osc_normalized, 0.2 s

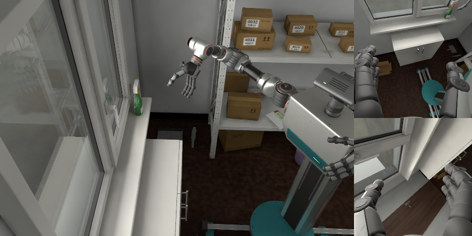R 549 -506 1338, 72 21 -67, -68 2 -73, 114, tips 0 -67 145, 23 65 146, 0 65 146, -23 66 147. L 386 239 1531, 53 -59 -61, -75 -66 -1, 126, tips 0 76 145, 23 -74 147, 0 -74 147, -23 -74 147. Camera 1137 580 2341, -34 -63 -70, -88 47 0

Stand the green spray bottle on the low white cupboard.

[0.058, -0.209, -0.164, 0.219, 0.051, -0.379, -0.82, 0.000, 0.000, 0.000, 0.000, 0.000, 0.000, 0.000, 0.000, 0.000, 0.000, 0.000, 0.000, 0.000, 0.000, 0.000, 0.000, 0.000, 0.000, -1.00, 0.000, 0.000, 0.000, 0.000, 0.000, 0.000, 0.000, 0.000, 0.000, 0.000, 0.000, 0.000]
